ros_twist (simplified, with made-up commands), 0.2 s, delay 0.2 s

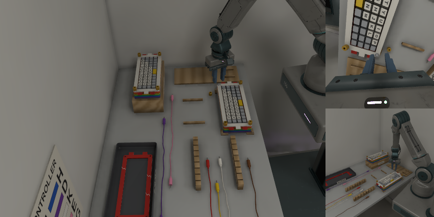R 421 -176 85, 0 -1 -100, 97 25 0, 26. Base. Camera 739 930 980, -4 -73 -68, -99 12 -7

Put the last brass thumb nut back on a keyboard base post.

twist: {linear: {x: 0.055, y: 0.000, z: -0.072}, angular: {x: 0.00, y: -0.01, z: 1.85}}
gripper: {position: 0.026}
cmd_vel: {linear: {x: 0.000, y: 0.000}, angular: {z: 0.00}}
